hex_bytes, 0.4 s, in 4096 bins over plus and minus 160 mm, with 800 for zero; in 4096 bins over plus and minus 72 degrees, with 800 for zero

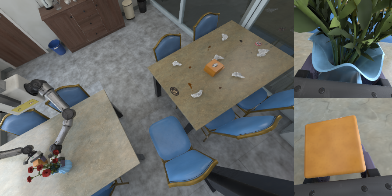R -1193 1209 -61, 45 64 -63, -81 0 -58, 50. L -922 1119 -97, 43 3 -90, -90 0 -43, 69. Base. Camera 1248, -11 90 42, 99 13 0

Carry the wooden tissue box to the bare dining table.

800800800800800800000800800800800800800000800800800
